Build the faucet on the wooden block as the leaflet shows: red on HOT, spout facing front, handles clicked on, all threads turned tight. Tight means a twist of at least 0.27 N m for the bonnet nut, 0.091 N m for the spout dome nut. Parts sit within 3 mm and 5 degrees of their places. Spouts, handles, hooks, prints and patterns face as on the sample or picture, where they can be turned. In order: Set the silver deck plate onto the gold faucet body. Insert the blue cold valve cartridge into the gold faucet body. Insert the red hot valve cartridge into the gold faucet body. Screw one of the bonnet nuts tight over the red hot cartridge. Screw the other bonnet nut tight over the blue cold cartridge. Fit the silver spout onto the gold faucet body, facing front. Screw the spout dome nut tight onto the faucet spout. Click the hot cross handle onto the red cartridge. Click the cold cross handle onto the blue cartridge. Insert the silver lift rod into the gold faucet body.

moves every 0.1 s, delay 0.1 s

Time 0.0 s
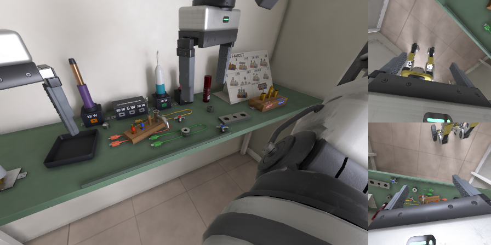C534 R509530324500600500437500423110e579491311 L448536285500600500563500577110e410496225 E450534

hold
R500497500 L500497500
R500490500e500491500 L500490500e500491500
R500482500e500482500 L500482500e500482500
R500477500e500477500 L500477500e500477500
R500479500e500478500 L500479500e500478500
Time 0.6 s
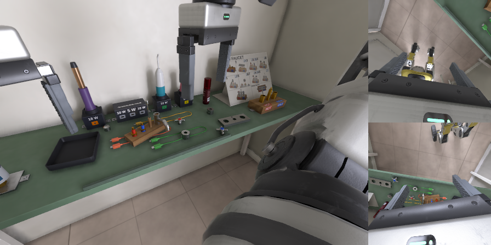C534 R510529324500600500437500423110e579490311 L447535285500600500563500577110e410496225 E450534

R500484500e501481501 L500483500e499481500
R500492500 L500492500
hold
hold
hold
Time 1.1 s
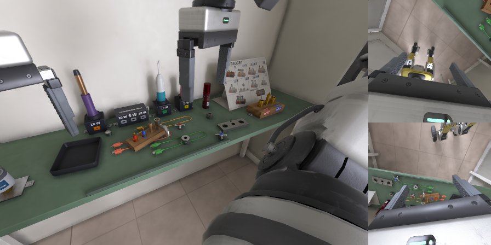C534 R510530324500600500437500423110e579491311 L447536285500600500563500577110e410496225 E450534

hold
hold
B500500496
B501500490
B503500481
B504500473
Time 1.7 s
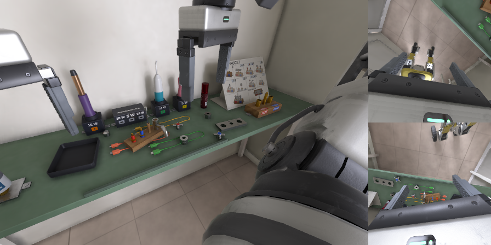C534 R510530324500600500437500423110e579491311 L447536285500600500563500577110e410496225 E450534

L500500501 B505500465
R501500500 B506500457
L501500500 B507500450
B508499444
B508499438
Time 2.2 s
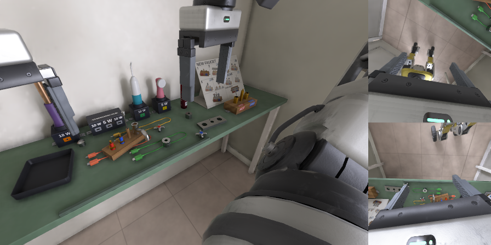C534 R510530324500600500437500423110e579491311 L448536285500600500563500577110e410496225 E450534

B509499432
R501500500 B510500428
B511500424
L500500501 B511499421
B511499418
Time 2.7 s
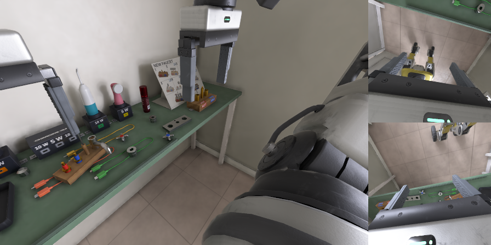C534 R510530324500600500437500423110e580491311 L448536285500600500563500577110e411496225 E450534

B511499417
B511499416
B511499416
B511499417
B511499419
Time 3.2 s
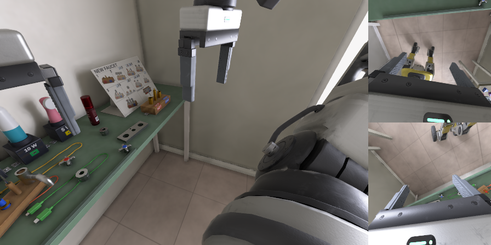C534 R510530324500600500437500423110e579491311 L448536285500600500563500577110e411496225 E450534

B511499421
B510499425
B510500429
B509500434
B508500439
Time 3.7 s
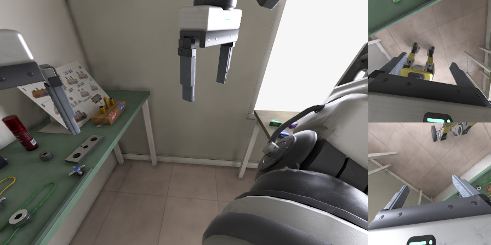C534 R510530324500600500437500423110e579491311 L448536285500600500563500577110e411496225 E450534

B507499446
R500500500 B507499452
B506500459
L499500499 B505500467
B503500475
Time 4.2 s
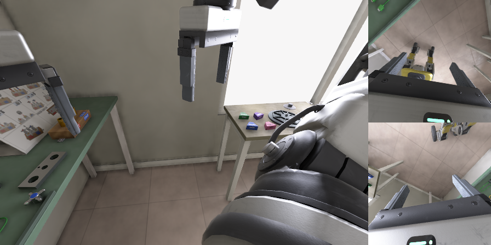C534 R510530324500600500437500423110e579491311 L448536285500600500563500577110e411496225 E450534

B502500483
R499500500 L500500500 B501500492
B505500498
B515500501
B529500501
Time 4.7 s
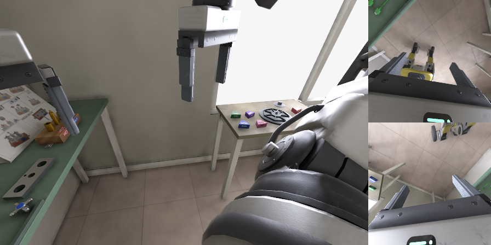C534 R509530324499600500437500423110e578491312 L447536285500600500563500577110e410496225 E449534

B543500500
B553500500
B559500500
B561500500
B559500500
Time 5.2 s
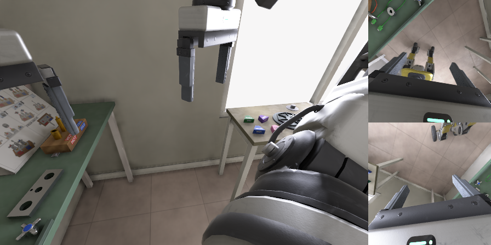C534 R509530324500600500437500423110e581491309 L448536285500600500563500577110e413496223 E450534

B552500501
B542500501
B530500500
B516500500
B504500503
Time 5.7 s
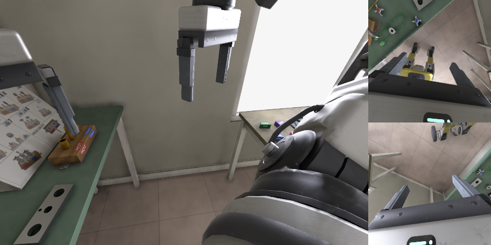C534 R510530324500600500437500423110e579491311 L448536285500600500563500577110e411496224 E450534

B501500511
B503500521
B507500533
L497501501 B509501543
R499500500 B511501553
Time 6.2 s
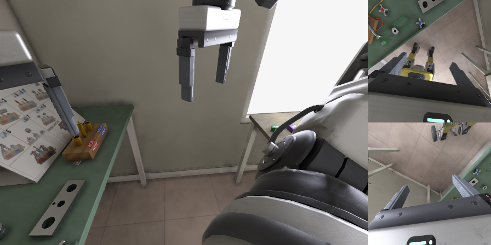C534 R509530324500600500437500423110e579491311 L447536285500600500563500577110e410496224 E450534

B513501561
R499500500 B515500567
L499500500 B515501572
R499500500 B516501577
B516501580
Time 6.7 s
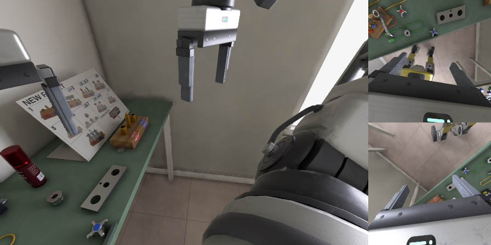C534 R509530324500600500437500423110e582490308 L447536284500600500563500577110e411496227 E450534

B516501580
B516501579
B516501577
B515501574
B514501568
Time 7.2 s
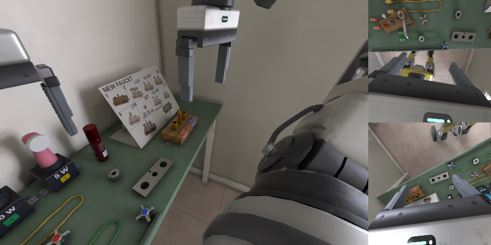C534 R509530324500600500437500423110e581490309 L447536284500600500563500577110e411496226 E450534

B513501561
R501500500 L501500500 B511501553
B509501545
B507500535
L501500500 B505500524
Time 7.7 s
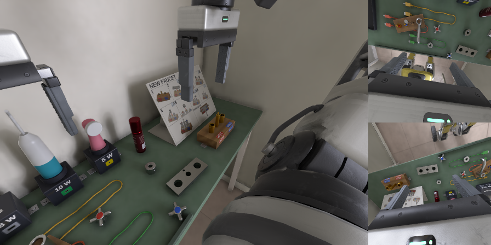C534 R509530324500600500437500423110e580490310 L447536284500600500563500577110e410496225 E450534

R501500500 B502500512
R502500500
hold
hold
L500500501
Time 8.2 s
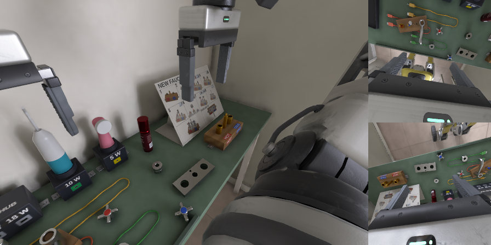C534 R510530324500600500437500423110e579491311 L447536284500600500563500577110e410496225 E450534

hold
hold
E502502
E518515
E545536
E569555
